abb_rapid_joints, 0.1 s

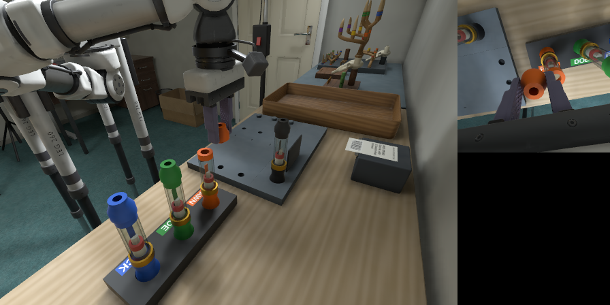R joints 58 109 -76 100 -68 100 -135, 715 -32 198, -1 1 -100, 4 -100 -1, 33. Torso joints 541. Camera 947 -325 387, -50 68 -54, 82 57 -4
MoveAbsJ [57.5,108.7,-75.7,99.9,-68.3,100.2,-135.3], vmax, fine, tool0;
g_MoveTo 33.1;
Set_torso [541.3];

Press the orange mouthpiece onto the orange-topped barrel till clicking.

MoveAbsJ [61.3,108.7,-74.0,100.7,-67.8,101.6,-137.7], vmax, fine, tool0;
g_MoveTo 21.3;
